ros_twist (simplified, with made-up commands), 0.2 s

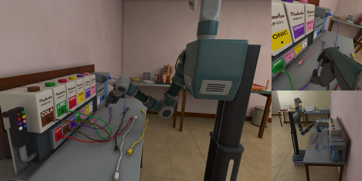R 541 -202 974, 48 5 -88, 19 -98 4, 16, tips 17 25 107, 17 69 108, 6 43 74, -10 40 66, -21 39 60. Base. Camera 261 660 1290, 10 -97 -23, -99 -11 3

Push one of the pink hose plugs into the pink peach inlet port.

twist: {linear: {x: -0.005, y: -0.027, z: -0.002}, angular: {x: 0.15, y: -0.21, z: -0.43}}
gripper: {position: 0.016}
thumb: {thumb_x: 0.000, thumb_y: 0.000, thumb_z: 0.000}
index: {index_x: 0.000, index_y: 0.000, index_z: 0.000}
middle: {middle_x: 0.000, middle_y: 0.000, middle_z: 0.000}
ring: {ring_x: 0.000, ring_y: 0.000, ring_z: 0.000}
little: {little_x: 0.000, little_y: 0.000, little_z: 0.000}
cmd_vel: {linear: {x: 0.000, y: 0.000}, angular: {z: 0.00}}
